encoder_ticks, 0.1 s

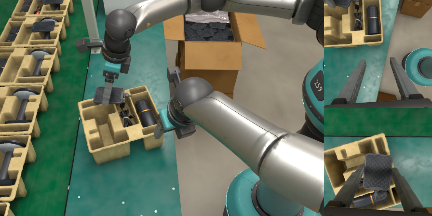R joints 89 23 -86 61 -103 82 44, 587 -127 143, 26 -2 -97, -9 -100 0, 61. L joints 116 39 -118 107 -69 50 -13, 424 38 174, 13 -38 -91, -95 -31 -1, 52. Torso joints 165. Camera 466 472 759, -3 -65 -76, -100 5 0
3058,2306,1069,2742,876,2977,2547,61,3363,2487,704,3269,1262,2619,1902,52,165

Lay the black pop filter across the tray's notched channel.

3054,2274,1076,2721,888,2956,2451,56,3362,2487,704,3269,1262,2619,1902,52,165
